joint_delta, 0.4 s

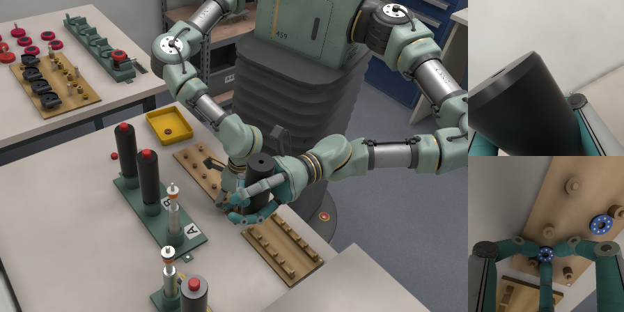R joints 78 0 -109 84 -125 83 85, 440 71 7, 0 0 -100, -93 36 0, 22, tips 0 -19 132, 16 10 132, -16 10 132. L joints 80 56 -98 113 -17 -43 -149, 654 192 321, 92 -40 0, -40 -92 0, 31, tips 0 -15 122, 19 -14 147, -28 -14 147. Torso joints 326. Base. Camera 1047 434 871, -61 -39 -69, -59 81 7

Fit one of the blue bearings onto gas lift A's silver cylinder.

R497500499498500499500494t500503498i495497497m505496497 L505500497501508501496506t500487488i499515498m497508499 B500500500
